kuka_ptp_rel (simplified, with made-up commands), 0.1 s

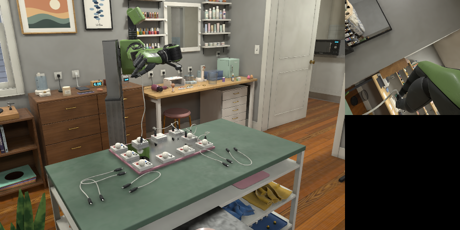R joints 12 89 42 -107 58, 80 -829 1234, -73 -5 -68, -48 -66 57, 1, tips 13 34 125, 16 56 127, 6 45 65, -10 42 59. Torso joints 741. Base. Camera 121 -2065 1415, 9 95 -29, 99 -10 -2

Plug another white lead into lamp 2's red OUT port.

GRIP(0.0)
